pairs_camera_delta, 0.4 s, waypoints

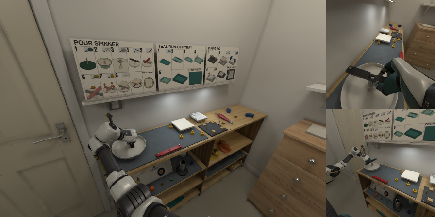R -209 188 731, -24 59 77, 89 -18 42, 8, tips 15 31 124, 15 64 125, 6 45 62, -10 43 56, -22 42 51. Base. Head -38 24. Camera 618, 2 -90 -44

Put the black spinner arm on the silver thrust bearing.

position x=-1 y=+3 z=+3 rotation rx=+0.4 ry=-1.1 rz=+2.1 grip=-8 thumb thumb_x=+3 thumb_y=+26 thumb_z=-11 index index_x=+5 index_y=-27 index_z=-11 middle middle_x=+0 middle_y=-1 middle_z=+1 ring ring_x=+0 ring_y=+0 ring_z=+0 little little_x=+0 little_y=+0 little_z=+0 | base forward=+0 left=+0 turn_left=+0.0
